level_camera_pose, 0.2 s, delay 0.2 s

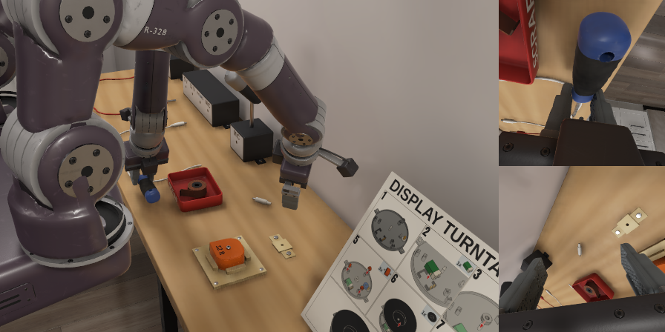R 99 568 885, 4 84 54, -27 53 -80, 94. L -239 685 1074, -21 89 41, -90 -1 -43, 26. Base. Camera 1589, 1 52 85, 100 -1 0
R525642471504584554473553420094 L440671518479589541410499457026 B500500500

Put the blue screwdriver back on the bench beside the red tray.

L440675518479589541409498458000
